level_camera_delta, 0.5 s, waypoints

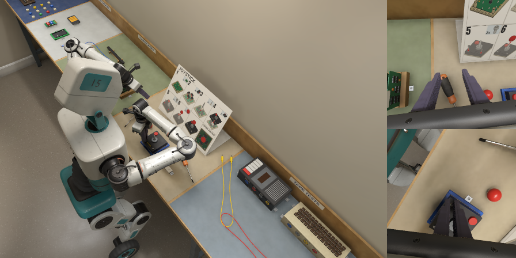R -190 1432 996, 0 100 0, 41 0 91, 8. L -210 1351 1236, 40 88 25, 68 -10 -73, 50. Base. Camera 1483, 4 80 60, 100 -5 0

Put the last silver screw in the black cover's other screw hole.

R500501500500405500493 L500500500 B500500500
